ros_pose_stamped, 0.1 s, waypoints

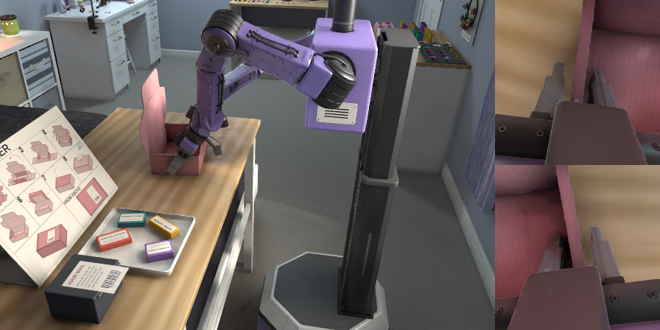R 561 -87 27, 53 -2 -85, 12 -99 10, 32. L 537 147 29, 55 17 -82, 10 -99 -14, 32. Base. Camera 90 1316 750, 15 -85 -50, -98 -18 1
right_pose: {position: {x: 0.5612, y: -0.0871, z: 0.0272}, orientation: {x: 0.958, y: 0.070, z: 0.276, w: 0.031}}
right_gripper: {position: 0.0315}
left_pose: {position: {x: 0.5369, y: 0.1474, z: 0.0293}, orientation: {x: -0.953, y: -0.028, z: -0.292, w: 0.080}}
left_gripper: {position: 0.0315}
base: {forward: 0.0000, left: 0.0000, turn_left: 0.000}

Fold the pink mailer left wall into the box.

right_pose: {position: {x: 0.5705, y: -0.0861, z: 0.0762}, orientation: {x: 0.972, y: 0.067, z: 0.222, w: 0.028}}
right_gripper: {position: 0.0356}
left_pose: {position: {x: 0.5450, y: 0.1508, z: 0.0758}, orientation: {x: -0.973, y: -0.043, z: -0.220, w: 0.048}}
left_gripper: {position: 0.0360}
base: {forward: 0.0000, left: 0.0000, turn_left: -0.001}
